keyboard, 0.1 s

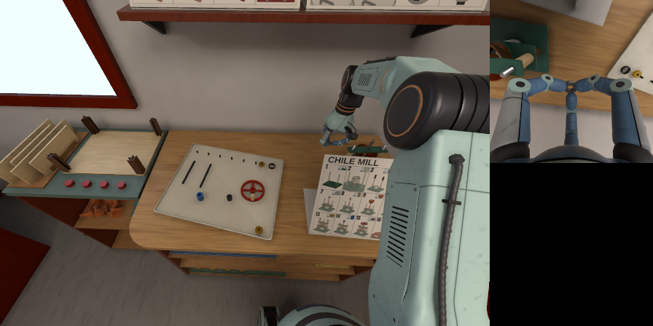R 323 527 530, -1 100 -1, -93 0 37, 16, tips 0 -17 132, 14 7 133, -12 7 132. Base. Camera 701, 0 77 63, 100 0 0

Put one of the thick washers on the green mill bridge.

> d22 r7 x15 middle 0 -1 -1
